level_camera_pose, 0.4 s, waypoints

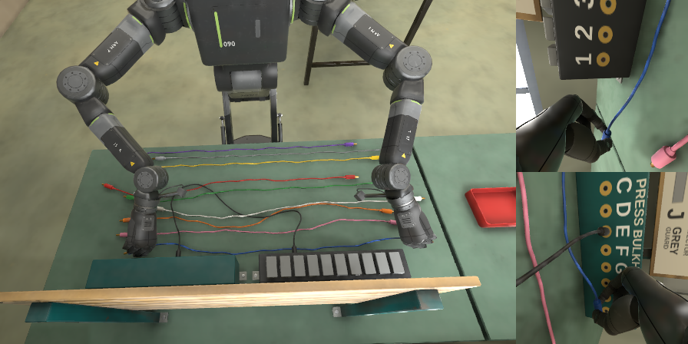R -375 754 184, -65 69 -32, 42 -2 -91, 2, tips 14 34 124, 16 59 125, 7 44 64, -10 42 57, -22 41 52. L 439 754 205, 71 70 -13, 16 2 99, 2, tips 15 -34 125, 16 -57 126, 6 -44 64, -10 -41 57, -22 -41 52. Base. Camera 809, -3 87 50, 100 3 0
R406688296435569468542498409002t500500500i500500500m500500500r500500500l500500500 L610689301571570487516502599002t500500500i500500500m500500500r500500500l500500500 B500500500

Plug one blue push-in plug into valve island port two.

R414680296445569453564498423000t501510497i502492497m500501499r500501499 L605681302564569467544502590000t502486496i502514495m500499498r500499499
